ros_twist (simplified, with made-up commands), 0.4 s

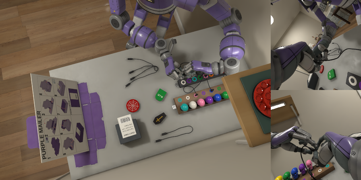R 348 335 154, 19 95 -27, 89 -5 45, 0, tips 19 36 106, 21 56 108, 7 45 63, -10 43 56. L 336 336 174, 49 -38 -79, 6 91 -41, 12, tips 15 -28 124, 15 -66 125, 6 -43 74, -10 -40 66. Base. Camera 746 213 1181, -22 -9 -97, -40 92 1

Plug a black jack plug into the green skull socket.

right_twist: {linear: {x: 0.000, y: 0.000, z: 0.000}, angular: {x: 0.00, y: 0.00, z: 0.00}}
right_gripper: {position: 0.000}
right_thumb: {thumb_x: 0.000, thumb_y: 0.000, thumb_z: 0.000}
right_index: {index_x: 0.000, index_y: 0.000, index_z: 0.000}
right_middle: {middle_x: 0.000, middle_y: 0.000, middle_z: 0.000}
right_ring: {ring_x: 0.000, ring_y: 0.000, ring_z: 0.000}
left_twist: {linear: {x: 0.000, y: 0.000, z: 0.000}, angular: {x: 0.00, y: 0.00, z: 0.00}}
left_gripper: {position: 0.001}
left_thumb: {thumb_x: 0.000, thumb_y: -0.009, thumb_z: 0.000}
left_index: {index_x: -0.001, index_y: 0.008, index_z: 0.000}
left_middle: {middle_x: 0.000, middle_y: 0.000, middle_z: 0.000}
left_ring: {ring_x: 0.000, ring_y: 0.000, ring_z: 0.000}
cmd_vel: {linear: {x: 0.000, y: 0.000}, angular: {z: 0.000}}
